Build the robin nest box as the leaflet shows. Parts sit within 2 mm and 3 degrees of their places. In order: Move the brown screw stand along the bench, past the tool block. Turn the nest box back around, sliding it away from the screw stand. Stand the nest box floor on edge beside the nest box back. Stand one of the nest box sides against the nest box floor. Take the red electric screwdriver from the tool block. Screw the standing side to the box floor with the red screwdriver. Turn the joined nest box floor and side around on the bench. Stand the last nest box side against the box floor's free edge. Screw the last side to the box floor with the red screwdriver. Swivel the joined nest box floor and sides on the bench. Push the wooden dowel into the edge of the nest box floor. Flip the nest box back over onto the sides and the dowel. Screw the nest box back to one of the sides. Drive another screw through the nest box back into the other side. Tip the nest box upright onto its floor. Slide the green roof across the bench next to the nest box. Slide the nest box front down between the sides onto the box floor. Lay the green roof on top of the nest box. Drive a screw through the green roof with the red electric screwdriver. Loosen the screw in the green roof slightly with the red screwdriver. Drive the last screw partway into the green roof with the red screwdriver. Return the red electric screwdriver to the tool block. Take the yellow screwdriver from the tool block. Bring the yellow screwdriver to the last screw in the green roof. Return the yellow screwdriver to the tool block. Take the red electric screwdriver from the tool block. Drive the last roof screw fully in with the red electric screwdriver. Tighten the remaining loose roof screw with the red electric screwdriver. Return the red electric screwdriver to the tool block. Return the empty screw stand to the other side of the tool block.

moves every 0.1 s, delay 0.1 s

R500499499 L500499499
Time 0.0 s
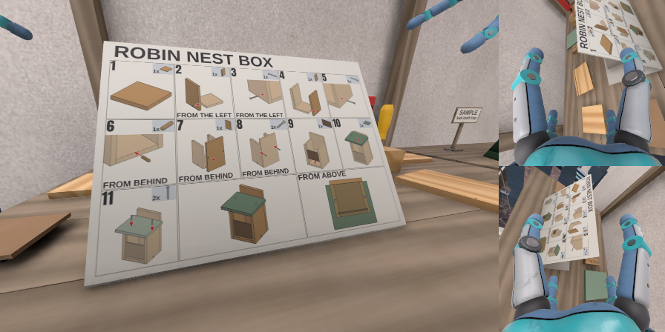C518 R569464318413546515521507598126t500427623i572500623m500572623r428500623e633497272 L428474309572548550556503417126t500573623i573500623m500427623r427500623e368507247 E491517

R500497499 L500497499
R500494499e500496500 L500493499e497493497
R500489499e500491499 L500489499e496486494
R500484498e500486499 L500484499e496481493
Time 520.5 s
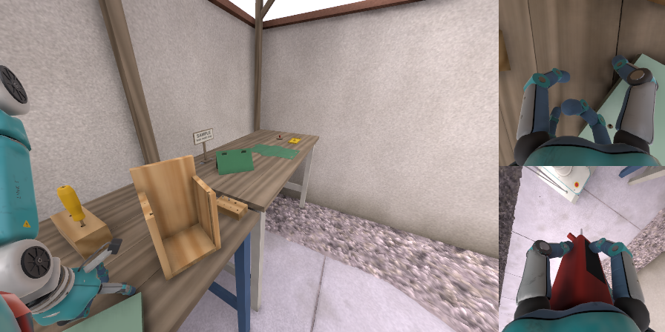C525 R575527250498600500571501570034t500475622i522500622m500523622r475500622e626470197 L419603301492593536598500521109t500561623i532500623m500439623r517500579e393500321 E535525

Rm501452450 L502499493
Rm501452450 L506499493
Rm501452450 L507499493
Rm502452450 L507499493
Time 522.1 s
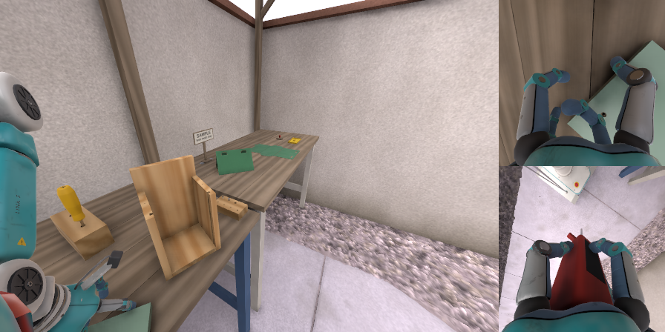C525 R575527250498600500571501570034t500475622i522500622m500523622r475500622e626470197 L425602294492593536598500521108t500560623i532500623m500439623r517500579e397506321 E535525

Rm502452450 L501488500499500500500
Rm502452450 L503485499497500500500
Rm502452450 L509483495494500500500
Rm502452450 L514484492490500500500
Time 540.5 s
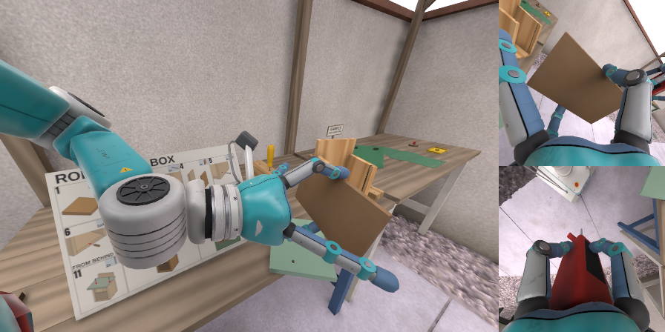C525 R575527250498600500571501570034t500475622i522500622m500523622r475500622e626471197 L531533295596509527510401495078t500546623i598500606m500454623r402500607e425517326 E535525

Rm502452450 L533467495497494492500
Rm502452450 L526473496498495494500
Rm502452450 L518481497499497495500
Rm502452450 L511487498499498497500
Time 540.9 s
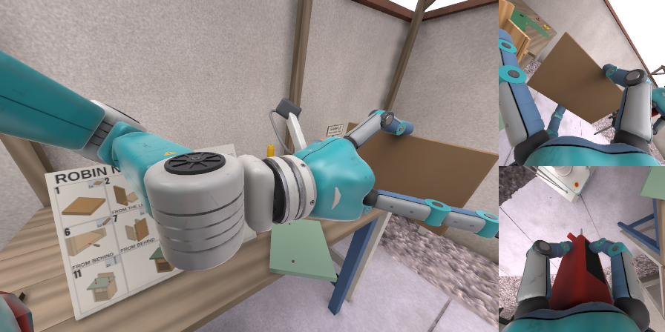C525 R575527250498600500571501570034t500475622i522500622m500523622r475500622e626471197 L542522294594502533502400499078t500546623i598500606m500454623r402500607e437520325 E535525

Rm502452450
Rm502452450
Rm502452450
Rm502452450
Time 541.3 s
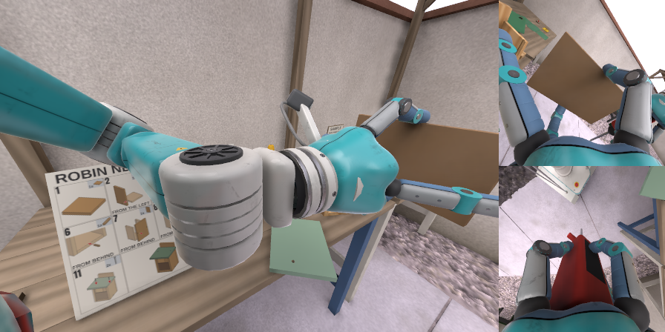C525 R575527250498600500571501570034t500475622i522500622m500523622r475500622e626471197 L544520294594500534500400500078t500546623i598500606m500454623r402500607e441521325 E535525

Rm502452450
Rm502452450
Rm502452450 L499498499
Rm502452450
Rm502452450
Rm502452450 L499498499
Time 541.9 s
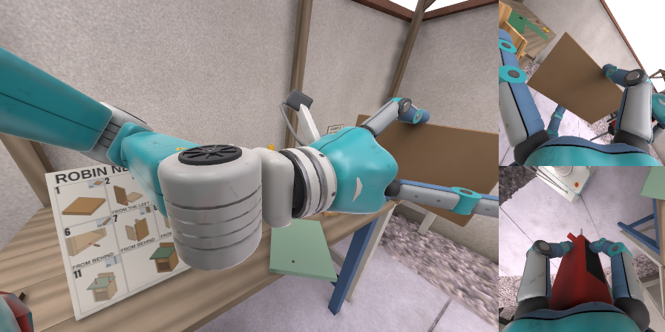C525 R575527250498600500571501570034t500475622i522500622m500523622r475500622e626471197 L544520294594500534500400500078t500546623i598500606m500454623r402500607e441521325 E535525

Rm502452450
Rm502452450
Rm502452450 L499499499 B502500495
Rm502452450 B507500485
Rm502452450 B512500470
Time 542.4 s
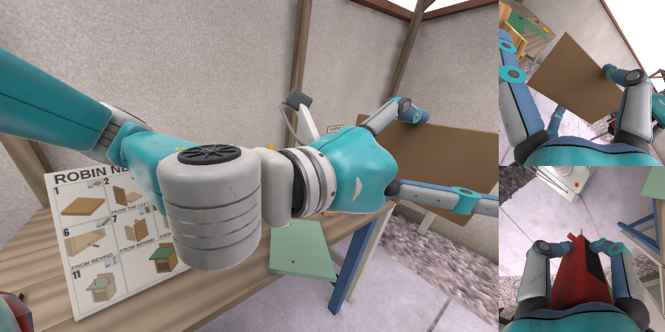C525 R575527250498600501571501570034t500475622i522500622m500523622r475500622e626471198 L544520293594500534500400500078t500546623i598500606m500454623r402500607e441521325 E535525

Rm502452450 L501499500 B517499456
R501499499m502452450 B522497445
Rm502452450 L502499499 B526496438
R501498500m502452450 B529494436
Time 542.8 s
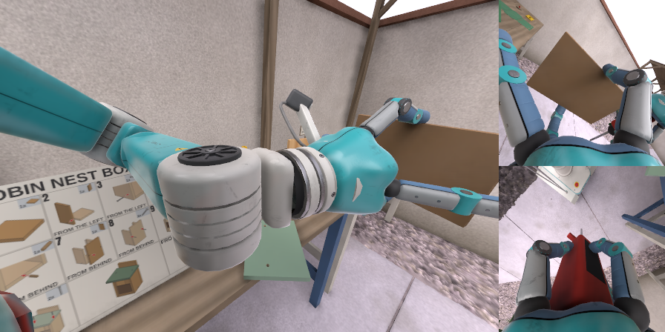C525 R575527250498600500571501570034t500475622i522500622m500523622r475500622e626471200 L544520293594500534500400500078t500546623i598500606m500454623r402500607e437521322 E535525

Rm502452450 B532493438
Rm502452450 B533491443
Rm502452450 B532489446
Rm502452450 B530487448
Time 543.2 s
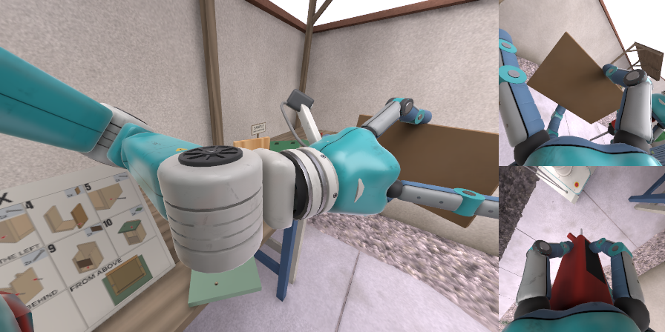C525 R575527250498600500571501570034t500475622i522500622m500523622r475500622e626471197 L544520293594500534500400500078t500546623i598500606m500454623r402500607e441521325 E535525

Rm502452450 B527485455
R500498499m502452450 B523483464
Rm502452450 B519481474
Rm502452450 B515479486
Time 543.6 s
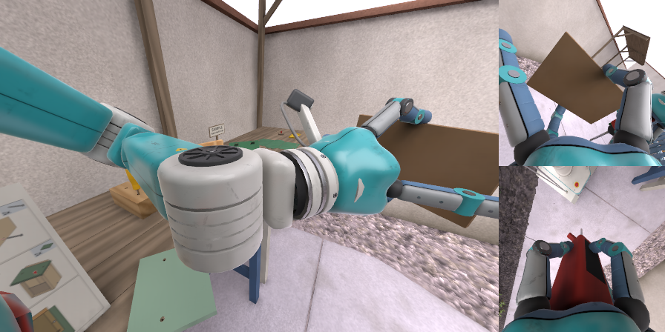C525 R575527250498600500571501570034t500475622i522500622m500523622r475500622e626471199 L544520293594500534500400500078t500546623i598500606m500454623r402500607e439521323 E535525

Rm502452450 B510478499
R498497499m502452450 L498498499 B505477511
Rm502452450 B505477512
Rm502452450 B511478503
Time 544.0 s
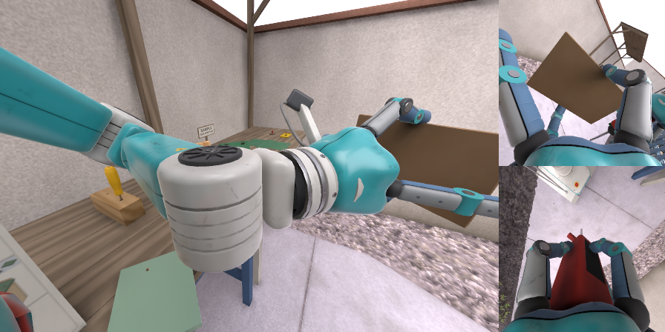C525 R575527250498600500571501570034t500475622i522500622m500523622r475500622e626471197 L544520293594500534500400500078t500546623i598500606m500454623r402500607e441521325 E535525

Rm502452450 B520478503
Rm502452450 L503500502 B529478515
Rm502452450 B537480520
Rm502452450 B545480521
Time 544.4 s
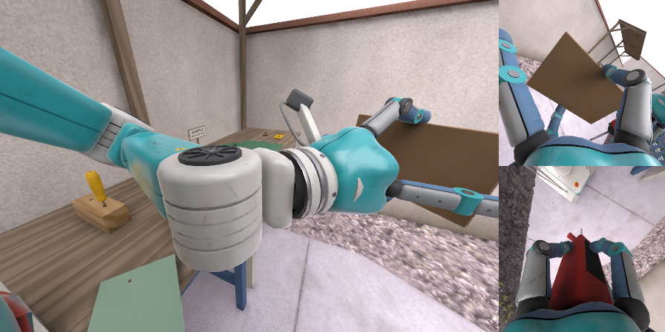C525 R575527250498600501571501570034t500475622i522500622m500523622r475500622e626471197 L544520293594500534500400500078t500546623i598500606m500454623r402500607e441521325 E535525

Rm502452450 B551481522
Rm502452450 B557482522
Rm502452450 B563483523
Rm502452450 B568484523
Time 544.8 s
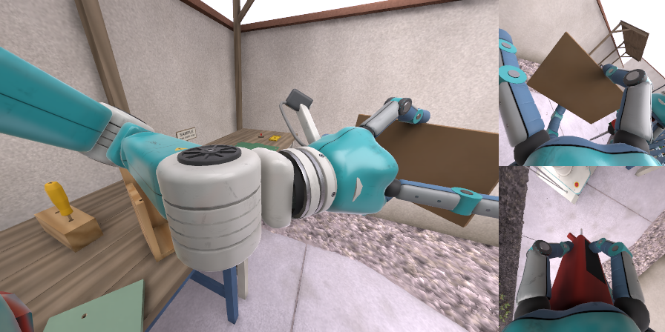C525 R575527250498600501571501570034t500475622i522500622m500523622r475500622e626471198 L544520293594500534500400499078t500546623i598500606m500454623r402500607e441521325 E535525

Rm502452450 B571486523
Rm502452450 B573487523
Rm502452450 B574488524
Rm502452450 B575489524
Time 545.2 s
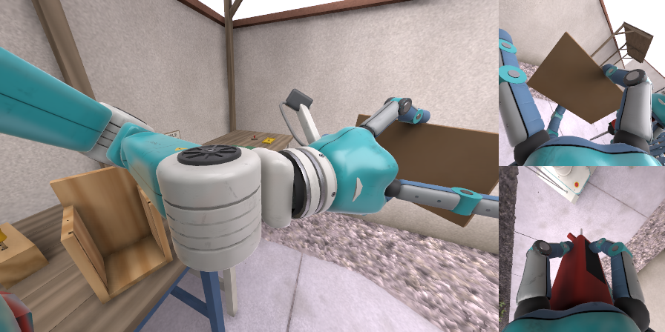C525 R575527250498600500571501570034t500475622i522500622m500523622r475500622e626471197 L544520293594500534500400500078t500546623i598500606m500454623r402500607e441521325 E535525

R499498500m502452450 B574491524
Rm502452450 B572492524
Rm502452450 B570493524
Rm502452450 L498498498 B566494525
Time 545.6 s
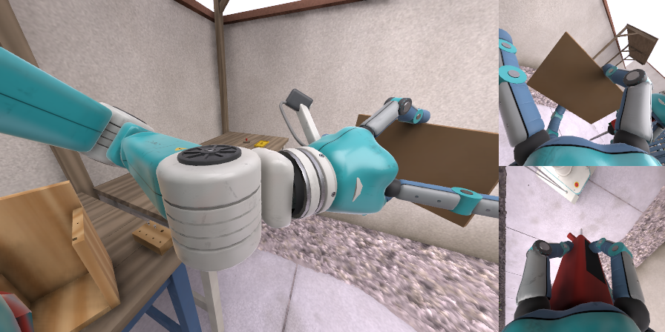C525 R575527250498600500571501570034t500475622i522500622m500523622r475500622e623471194 L544520293594500534501400500078t500546623i598500606m500454623r402500607e438521321 E535525

Rm502452450 B561495525
Rm502452450 B556496525
Rm502452450 B550497524
Rm502452450 B542498522
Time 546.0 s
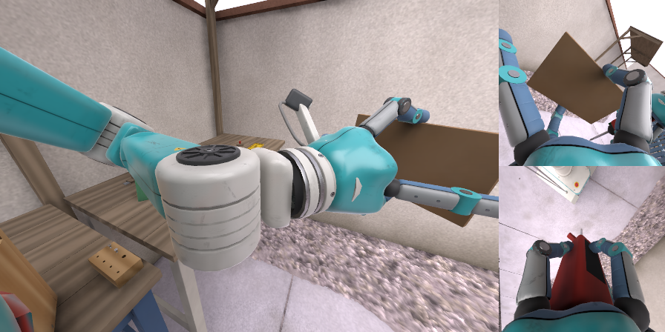C525 R575527250498600500571501570034t500475622i522500622m500523622r475500622e625470197 L543520293594500534501400500078t500546623i598500606m500454623r402500607e440521324 E535525

Rm502452450 B535498519
Rm502452450 B527499517
Rm502452450 B519499516
Rm502452450 B510499513
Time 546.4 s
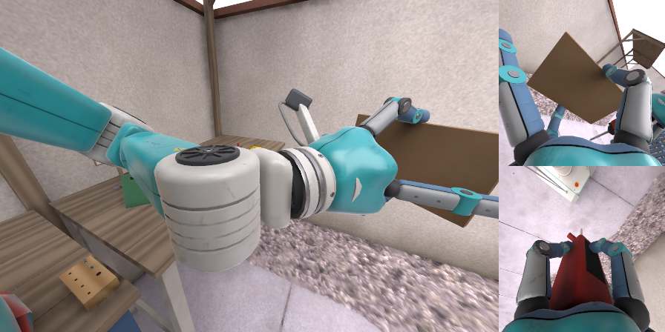C525 R575527250498600500571501570034t500475622i522500622m500523622r475500622e625470197 L543520293594500534501400500078t500546623i598500606m500454623r402500607e440521324 E535525

Rm502452450 B504500509
Rm502452450 B501500508
Rm502452450 B500501511
Rm502452450 B500501517
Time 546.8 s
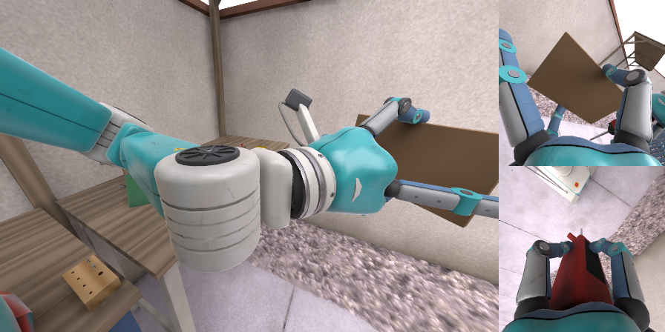C525 R575527250498600500571501570034t500475622i522500622m500523622r475500622e626471197 L543520293594500534500400500078t500546623i598500606m500454623r402500607e441521325 E535525

Rm502452450 B501502522
Rm502452450 B501502528
Rm502452450r549500451 B501503533
R499498500m502452450 B502504538
